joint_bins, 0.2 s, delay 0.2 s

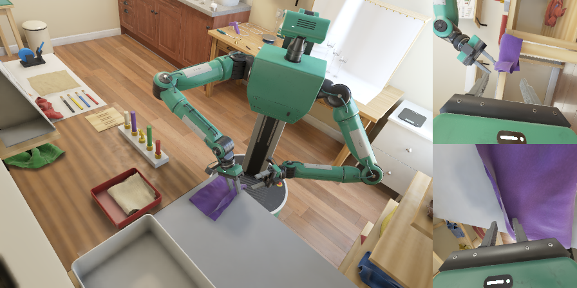R joints 86 36 -104 106 81 -45 97, 572 -35 831, 16 48 -86, -37 -78 -51, 35. L joints 29 46 -87 120 -72 -42 18, 444 37 782, 77 -64 0, 0 1 -100, 71. Torso joints 575. Base. Camera 1306 21 1727, -72 -17 -67, -35 92 14

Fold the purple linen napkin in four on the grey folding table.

128 128 128 129 127 128 129 81 128 128 128 128 128 128 128 164 128 128 128 128
